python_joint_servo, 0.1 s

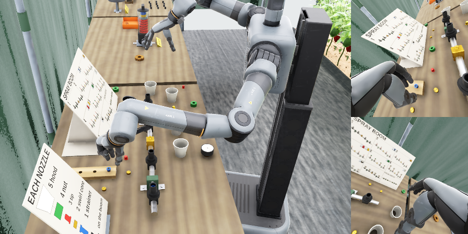R joints 88 51 -56 107 -113 94 -109, 505 3 1120, 0 0 -100, 100 0 0, 96, tips 17 -13 122, 29 106 124, 6 107 125, -18 107 121. L joints 16 69 5 76 92 -79 -47, 544 558 948, 0 0 -100, -80 60 0, 25, tips 17 -26 123, 25 -68 124, 6 -67 124, -13 -40 66. Torso joints 642. Base. Camera 202 1356 1716, 14 -81 -57, -98 -18 2
right.servo_j([1.545, 0.884, -0.985, 1.861, -1.966, 1.647, -1.905])
right.gripper.move(0.096)
right.move_thumb(0.017, -0.013, 0.122)
right.move_index(0.029, 0.106, 0.124)
right.move_middle(0.006, 0.107, 0.125)
right.move_ring(-0.018, 0.107, 0.121)
left.servo_j([0.272, 1.209, 0.085, 1.325, 1.610, -1.371, -0.818])
left.gripper.move(0.025)
left.move_thumb(0.017, -0.026, 0.123)
left.move_index(0.025, -0.068, 0.124)
left.move_middle(0.006, -0.067, 0.124)
left.move_ring(-0.013, -0.040, 0.066)
torso.move(0.642)
base.move(0.000, 0.000, 0.000)

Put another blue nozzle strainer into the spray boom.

right.servo_j([1.545, 0.885, -0.985, 1.863, -1.965, 1.648, -1.904])
left.servo_j([0.425, 1.145, -0.018, 1.196, 1.595, -1.411, -0.954])
left.move_thumb(0.017, -0.027, 0.123)
left.move_middle(0.006, -0.068, 0.124)
